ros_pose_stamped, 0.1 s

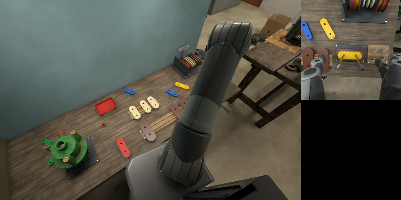R 477 -532 150, 19 3 -98, 17 -99 0, 149, tips 0 -87 177, 30 117 164, 0 84 179, -30 111 168. Base. Head -23 55. Camera 7 128 852, 53 -22 -82, -39 -92 0
pose: {position: {x: 0.4774, y: -0.5321, z: 0.1502}, orientation: {x: -0.992, y: -0.082, z: -0.096, w: 0.009}}
gripper: {position: 0.1486}
thumb: {thumb_x: 0.0000, thumb_y: -0.0874, thumb_z: 0.1769}
index: {index_x: 0.0303, index_y: 0.1173, index_z: 0.1635}
middle: {middle_x: 0.0000, middle_y: 0.0845, middle_z: 0.1786}
ring: {ring_x: -0.0303, ring_y: 0.1108, ring_z: 0.1678}
base: {forward: 0.0000, left: 0.0000, turn_left: 0.000}
head: {pan: -0.399, tilt: 0.958}

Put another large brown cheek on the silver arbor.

pose: {position: {x: 0.4787, y: -0.5314, z: 0.1859}, orientation: {x: -0.996, y: -0.083, z: -0.024, w: 0.003}}
gripper: {position: 0.1520}
thumb: {thumb_x: 0.0000, thumb_y: -0.0922, thumb_z: 0.1759}
index: {index_x: 0.0303, index_y: 0.1222, index_z: 0.1585}
middle: {middle_x: 0.0000, middle_y: 0.0887, middle_z: 0.1783}
ring: {ring_x: -0.0303, ring_y: 0.1238, ring_z: 0.1578}
